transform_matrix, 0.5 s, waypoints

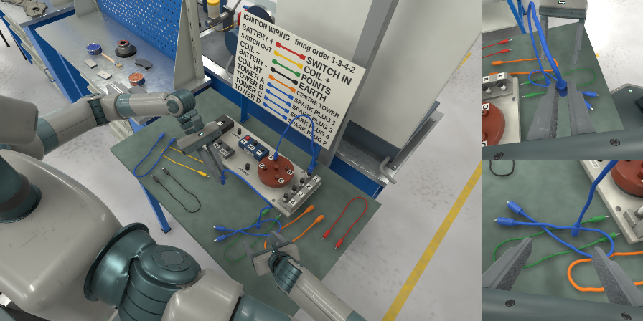R 396 -281 69, 46 54 -71, 76 -64 0, 92. L 452 -103 239, -25 -66 -71, -94 35 0, 14. Base. Camera 31 -410 1005, 53 30 -80, 49 -87 1
right matrix: 0.456 0.764 0.456 0.396 0.542 -0.645 0.539 -0.281 0.706 0.001 -0.708 0.069; gripper: 0.092
left matrix: -0.242 -0.938 -0.247 0.452 -0.664 0.346 -0.663 -0.103 0.708 0.004 -0.707 0.239; gripper: 0.014
base: 0.000 0.000 0.000

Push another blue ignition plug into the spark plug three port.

right matrix: 0.438 0.765 0.472 0.444 0.552 -0.644 0.530 -0.259 0.710 0.028 -0.704 0.036; gripper: 0.041
left matrix: -0.242 -0.938 -0.247 0.452 -0.663 0.346 -0.664 -0.102 0.709 0.003 -0.706 0.238; gripper: 0.000
